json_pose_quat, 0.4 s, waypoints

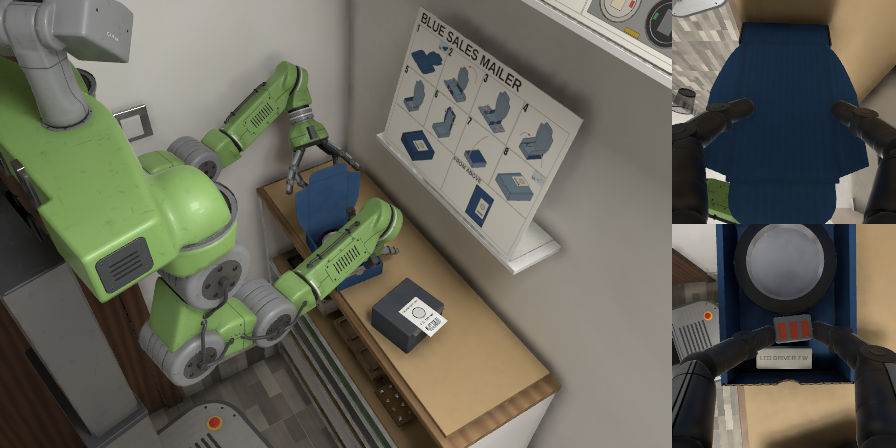R 509 -97 928, 10 38 -92, 96 -28 -1, 25, tips 17 -12 144, 18 29 150, -18 104 128, -18 -104 128. L 560 67 1046, -18 -64 -75, 96 -28 0, 63, tips 19 46 145, 18 -33 147, -18 -91 137, -18 92 138. Base. Camera -164 -756 2050, 47 50 -73, 73 -69 0
{"right": {"position": [0.509, -0.097, 0.928], "rotation": [0.123, -0.784, -0.588, -0.158], "gripper": 0.025, "thumb": [0.017, -0.012, 0.144], "index": [0.018, 0.029, 0.150], "middle": [-0.018, 0.104, 0.128], "ring": [-0.018, -0.104, 0.128]}, "left": {"position": [0.560, 0.067, 1.046], "rotation": [0.215, 0.746, 0.562, -0.285], "gripper": 0.063, "thumb": [0.019, 0.046, 0.145], "index": [0.018, -0.033, 0.147], "middle": [-0.018, -0.091, 0.137], "ring": [-0.018, 0.092, 0.138]}, "base": [0.000, 0.000, 0.000]}

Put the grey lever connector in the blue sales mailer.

{"right": {"position": [0.508, -0.097, 0.913], "gripper": 0.010, "thumb": [0.018, -0.005, 0.141], "index": [0.018, 0.017, 0.147]}, "left": {"gripper": 0.119, "thumb": [0.019, 0.071, 0.146], "index": [0.018, -0.074, 0.145], "middle": [-0.018, -0.077, 0.145], "ring": [-0.018, 0.077, 0.144]}}
